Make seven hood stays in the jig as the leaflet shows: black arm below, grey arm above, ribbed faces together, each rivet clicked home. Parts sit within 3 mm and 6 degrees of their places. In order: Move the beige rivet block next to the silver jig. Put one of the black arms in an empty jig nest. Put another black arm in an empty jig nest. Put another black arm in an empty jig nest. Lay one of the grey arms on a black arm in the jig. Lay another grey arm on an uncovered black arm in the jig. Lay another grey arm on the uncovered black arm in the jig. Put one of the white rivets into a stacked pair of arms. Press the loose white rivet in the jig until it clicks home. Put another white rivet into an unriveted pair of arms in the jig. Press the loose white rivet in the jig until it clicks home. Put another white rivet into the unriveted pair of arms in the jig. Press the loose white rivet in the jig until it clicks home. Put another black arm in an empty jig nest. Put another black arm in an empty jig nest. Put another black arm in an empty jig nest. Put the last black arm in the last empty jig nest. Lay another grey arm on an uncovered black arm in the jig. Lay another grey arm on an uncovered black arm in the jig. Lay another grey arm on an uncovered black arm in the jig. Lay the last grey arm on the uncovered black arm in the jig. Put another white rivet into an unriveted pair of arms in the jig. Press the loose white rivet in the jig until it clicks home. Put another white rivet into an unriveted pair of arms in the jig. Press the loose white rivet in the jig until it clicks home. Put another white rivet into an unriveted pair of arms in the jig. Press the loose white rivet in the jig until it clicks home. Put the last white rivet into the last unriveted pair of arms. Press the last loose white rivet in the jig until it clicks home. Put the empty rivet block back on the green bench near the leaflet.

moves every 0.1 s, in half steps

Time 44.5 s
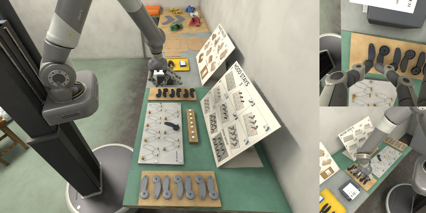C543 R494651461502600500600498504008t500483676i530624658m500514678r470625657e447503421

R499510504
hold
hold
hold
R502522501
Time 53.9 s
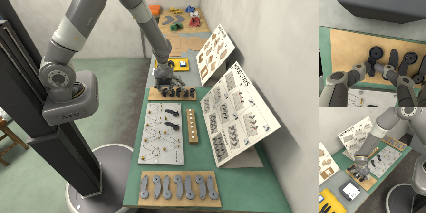C543 R502663459502600500600498504004t500485676i530625657m500513678r470625657e458512424

Rm500496500
Rt500505500m500495500
Rt500501499m500498499
Rt500502499i500495504m500496498r500497503
Ri500493506r500495504
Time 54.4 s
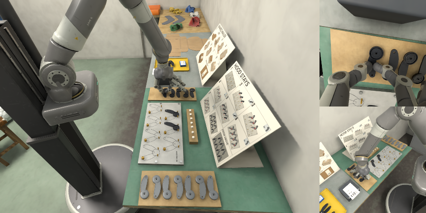C543 R502663459502600500600498504000t500487676i530624658m500511678r470624658e458512424

Ri500493506r500494505
Ri500492506r500495504
Rr500494505
Ri500495504r500494504
R498496499
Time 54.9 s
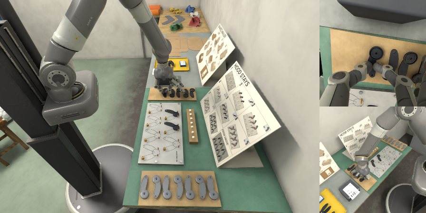C543 R502663459502600500600498504000t500487676i530613666m500511678r470615665e458512424

R498480499
R499464494i500499500r500498501
R500456477500510500500
R502454458500522500500
R503460441502534501500i500499501r500499501
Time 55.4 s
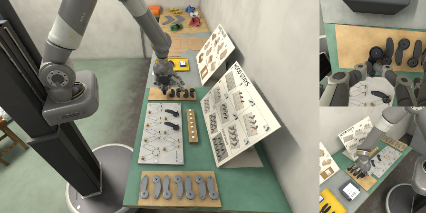C543 R502654454503600500600497495000t500487676i530611667m500511678r470611667e452506419

R505468430502544501500
R506476415499554502500
R505478407499562502500
R506482403500568500500
R506488400498568499500
